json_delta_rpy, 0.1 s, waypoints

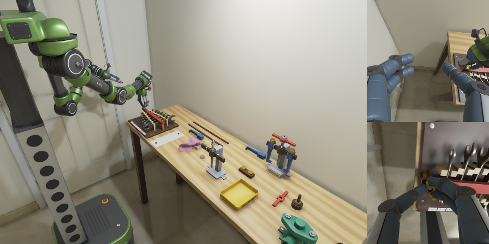R 590 167 944, 0 -9 -100, 22 -97 9, 3, tips 0 -10 144, 12 8 145, -12 13 145. L 497 343 1112, 82 0 -58, 0 -100 0, 45, tips 0 32 145, 12 -31 146, -12 -30 146. Base. Camera -75 -1245 1679, 51 70 -50, 80 -60 -2

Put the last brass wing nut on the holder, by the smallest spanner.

{"right": {"position": {"x": 1.4, "y": -0.2, "z": -1.0}, "rotation": {"roll": 0.4, "pitch": -0.2, "yaw": -35.3}, "grip": 0.00, "thumb": {"thumb_x": 0.0, "thumb_y": 25.8, "thumb_z": -14.9}, "index": {"index_x": 0.0, "index_y": -19.9, "index_z": -10.9}, "middle": {"middle_x": 0.0, "middle_y": -28.3, "middle_z": -15.2}}, "left": {"position": {"x": 0.7, "y": 0.5, "z": -0.3}, "rotation": {"roll": 0.0, "pitch": 0.1, "yaw": 0.0}, "grip": 0.35, "thumb": {"thumb_x": 0.0, "thumb_y": -0.5, "thumb_z": 0.2}, "index": {"index_x": 0.0, "index_y": -0.6, "index_z": -0.1}, "middle": {"middle_x": 0.0, "middle_y": -0.1, "middle_z": -0.1}}, "base": {"forward": 0.1, "left": 0.2, "turn_left": 0.1}}
